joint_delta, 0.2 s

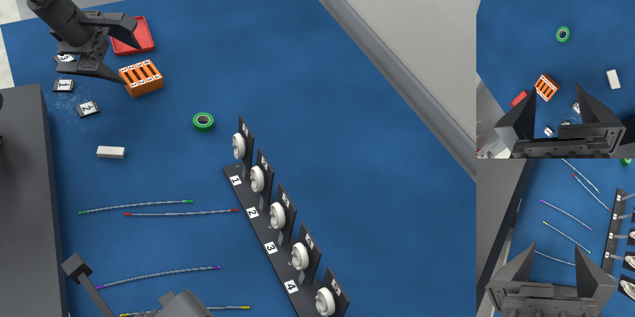R joints 25 -9 145 24 68 101, 262 -92 104, 12 47 -87, 93 24 26, 75. L joints -31 -23 147 30 82 116, 332 386 133, 45 10 -89, -50 -79 -35, 75. Camera 275 -404 801, 22 60 -77, 96 -28 5

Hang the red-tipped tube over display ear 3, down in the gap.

L510492506492510482496
